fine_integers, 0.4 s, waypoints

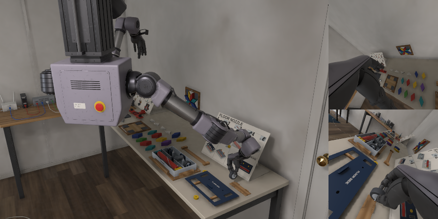R 323 -616 83, -2 -1 -100, 78 62 -2, 11, tips 15 34 124, 22 60 125, 5 59 125, -12 41 57, -27 39 52. L 643 -31 668, 0 0 -100, -100 0 0, 96, tips 15 12 123, 26 -105 124, 5 -106 125, -16 -106 122, -40 -102 103. Base. Camera -1099 -516 967, 92 18 -35, 19 -98 -2
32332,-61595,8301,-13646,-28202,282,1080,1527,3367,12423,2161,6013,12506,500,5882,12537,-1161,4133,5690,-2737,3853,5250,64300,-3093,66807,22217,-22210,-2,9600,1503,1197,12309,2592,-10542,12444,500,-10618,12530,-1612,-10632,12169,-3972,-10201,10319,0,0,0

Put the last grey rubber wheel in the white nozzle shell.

37726,-53546,11154,-13415,-27971,1166,0,1695,5059,11864,2064,5250,12237,500,4928,12128,-1153,4176,5652,-2723,3898,5162,64314,-3064,66795,22226,-22214,-2,9600,1500,1194,12310,2591,-10540,12445,500,-10616,12531,-1611,-10632,12169,-3972,-10200,10319,6,5,1
